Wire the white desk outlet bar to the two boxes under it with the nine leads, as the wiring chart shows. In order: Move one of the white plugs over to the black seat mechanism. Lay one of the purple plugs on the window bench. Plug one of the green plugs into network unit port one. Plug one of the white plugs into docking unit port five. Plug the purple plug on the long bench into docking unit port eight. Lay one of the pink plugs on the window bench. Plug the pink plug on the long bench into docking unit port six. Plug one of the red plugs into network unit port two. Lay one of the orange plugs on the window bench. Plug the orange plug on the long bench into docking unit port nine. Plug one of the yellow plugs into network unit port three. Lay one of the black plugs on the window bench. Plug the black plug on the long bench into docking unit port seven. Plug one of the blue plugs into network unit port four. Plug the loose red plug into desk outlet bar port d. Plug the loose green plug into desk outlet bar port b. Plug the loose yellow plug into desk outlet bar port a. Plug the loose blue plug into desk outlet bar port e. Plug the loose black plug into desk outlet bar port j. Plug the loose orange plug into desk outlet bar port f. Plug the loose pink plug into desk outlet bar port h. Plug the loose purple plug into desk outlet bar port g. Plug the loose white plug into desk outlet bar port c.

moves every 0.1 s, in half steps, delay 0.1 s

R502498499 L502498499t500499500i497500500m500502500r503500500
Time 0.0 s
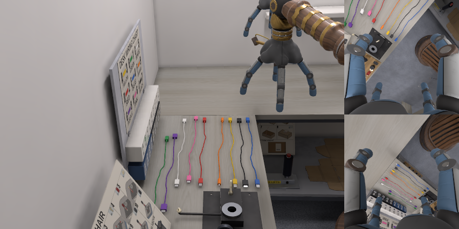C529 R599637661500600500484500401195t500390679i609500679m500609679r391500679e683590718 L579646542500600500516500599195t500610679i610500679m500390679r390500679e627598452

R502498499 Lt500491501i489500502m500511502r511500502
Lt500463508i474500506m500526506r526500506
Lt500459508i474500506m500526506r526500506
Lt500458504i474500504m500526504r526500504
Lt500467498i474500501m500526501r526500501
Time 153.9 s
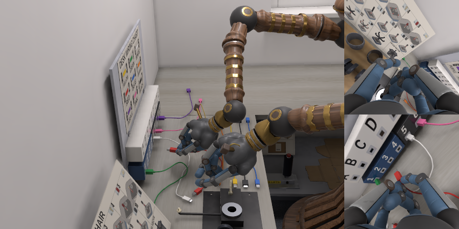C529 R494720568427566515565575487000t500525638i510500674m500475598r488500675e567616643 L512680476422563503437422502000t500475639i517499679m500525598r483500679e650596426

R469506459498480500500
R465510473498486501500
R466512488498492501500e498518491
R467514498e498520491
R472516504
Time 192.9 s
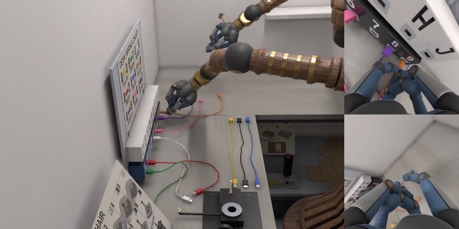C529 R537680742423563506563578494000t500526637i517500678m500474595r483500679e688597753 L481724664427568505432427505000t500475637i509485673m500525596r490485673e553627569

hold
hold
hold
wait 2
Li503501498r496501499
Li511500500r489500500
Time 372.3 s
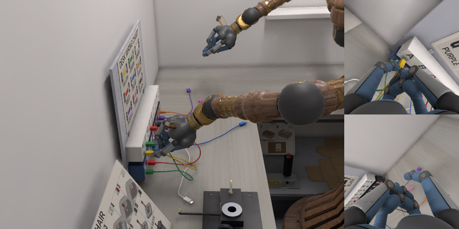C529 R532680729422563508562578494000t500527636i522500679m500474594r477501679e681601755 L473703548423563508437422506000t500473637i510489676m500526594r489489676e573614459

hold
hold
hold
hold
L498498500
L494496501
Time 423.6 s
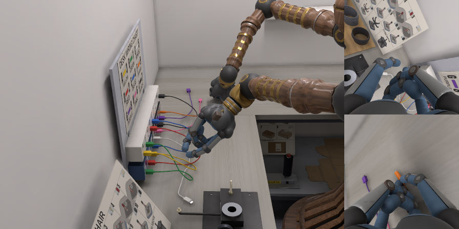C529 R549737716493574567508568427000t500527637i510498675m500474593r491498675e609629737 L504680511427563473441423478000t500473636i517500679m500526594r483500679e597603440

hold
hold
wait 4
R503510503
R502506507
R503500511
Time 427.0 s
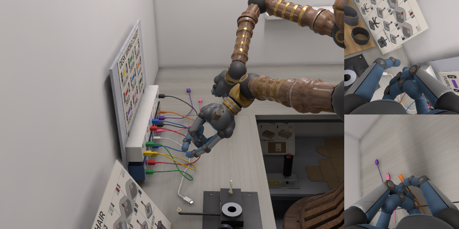C529 R548718688480569570518572433000t500527637i510511675m500474593r491511675e595617723 L504680511427563473441422478000t500473637i517500679m500526593r483500679e598603440

R501458403508484502500e443466420
R497456403506484501500e451480424
R493458404504482501500e456482426
R480458407504474501500
R465462409502468500500
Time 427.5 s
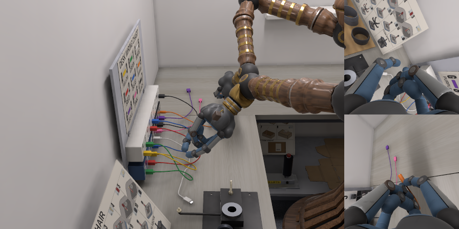C529 R545706661466565568529576442000t500527637i510511675m500474594r491511675e582609702 L504680511427563473441423478000t500473637i517500679m500526593r483500679e598603440

R452470427498464500500
R442476443494462499500
R439482454495462497500
R440482459495462497500e509496514
R438482458493462496500
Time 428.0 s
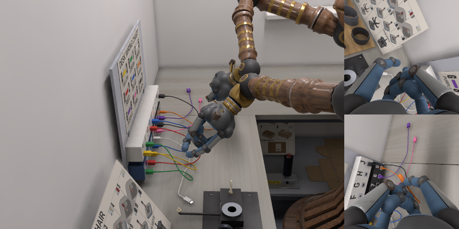C529 R529700643447567552549574454000t500527636i510511675m500474594r491511675e581605698 L504680511427563473441422478000t500473636i517500679m500526593r483500679e598603440

R438484458493462496500
R438482458495460497500
R436482460495460497500
R436482460495462495500
R436482460495462495500e506514518
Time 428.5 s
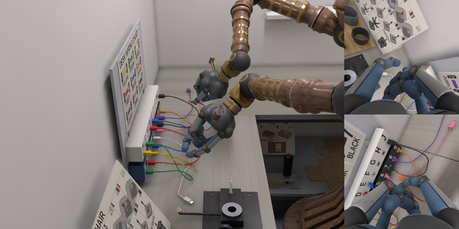C529 R511696630437572528567569472000t500527637i510511675m500474593r491511675e584602701 L504680511427563473441422478000t500473637i517500679m500526593r483500679e598603440

R436484460495462495500
R435488464497462495500
R437496470497468497500
R442508478496476499500
R451522490498486500500
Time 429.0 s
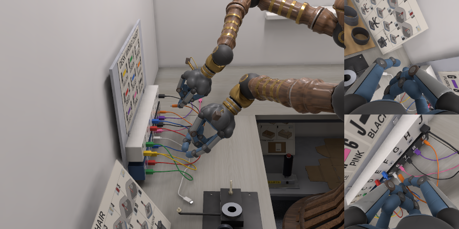C529 R492695619435576507576565493000t500527637i510511675m500474594r491511675e583606702 L504680511427563473441423478000t500473636i517500679m500526594r483500679e598603440

R461534501498494500500
R466538506
R471534507e488528491
R480522505
R489514503
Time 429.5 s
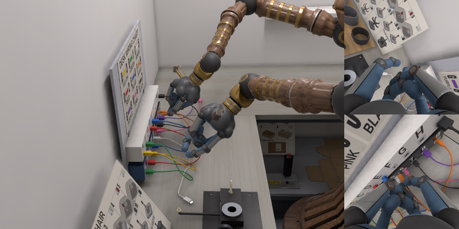C529 R484703619436576506576565493000t500527636i510511675m500474594r491511675e580613700 L504680511427563473441423478000t500473637i517500679m500526593r483500679e598603440

R496506501
hold
hold
hold
hold
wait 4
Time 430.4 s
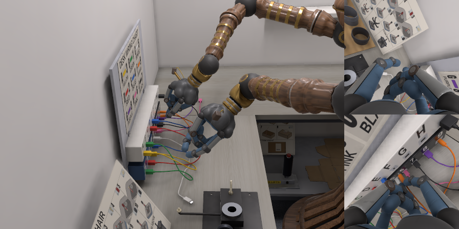C529 R483704619435576505576565493000t500527637i510511675m500474594r491511675e579614700 L504680511427563473441423478000t500473637i517500679m500526593r483500679e598603440

R503496503
hold
hold
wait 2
R498494501502498511500
R495490503502498519500
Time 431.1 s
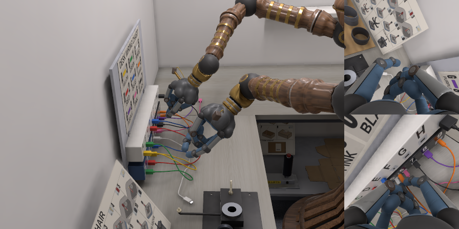C529 R482704620433574505574567494000t500527637i510511675m500474594r491511675e580614700 L504680511427563473441423478000t500473637i517500679m500526593r483500679e598603440

R497492503501500515500
hold
hold
hold
hold
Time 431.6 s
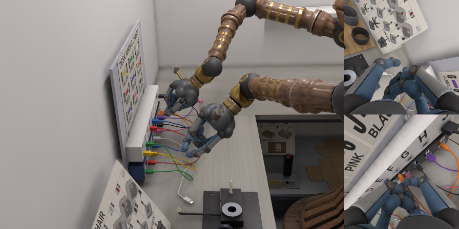C529 R481703620429570506570572494000t500527637i510511675m500474594r491511675e580615701 L504680511427563473441423478000t500473636i517500679m500526594r483500679e598603440

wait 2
R493498502499500496500
R483496502500500492500
R481496502499500494500
R485496501
R489498502
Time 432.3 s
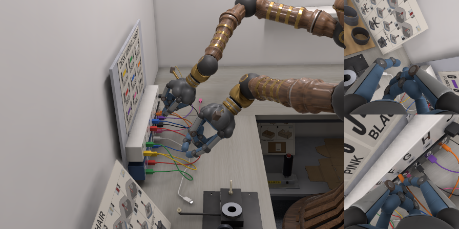C529 R478703620432573506573569494000t500527636i510511675m500474594r491512675e579615699 L504680511427563473441423478000t500473637i517500679m500526593r483500679e598603440

R493498502
R495498503
hold
hold
hold
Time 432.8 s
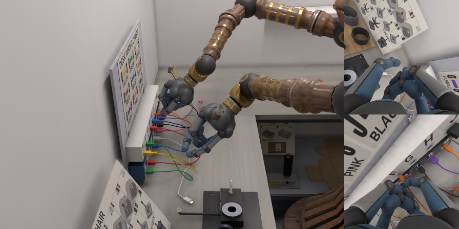C529 R477703620432573505573568494000t500527637i510513674m500474593r491513674e579615699 L504680511427563473441422478000t500473637i517500679m500526594r483500679e598603440

hold
hold
Ri511500501r489500501
hold
Ri511500500r489500500
Ri509496503r491496503
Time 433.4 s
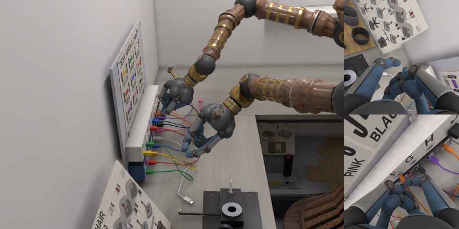C529 R476703620432573506573569494000t500527637i517513674m500474593r484513674e578616698 L504680511427563473441423478000t500473636i517500679m500526593r483500679e598603440

Ri501492504r498492504
Ri497490503r502490503
Ri496492502r504492502
Ri497495501r503495501
hold
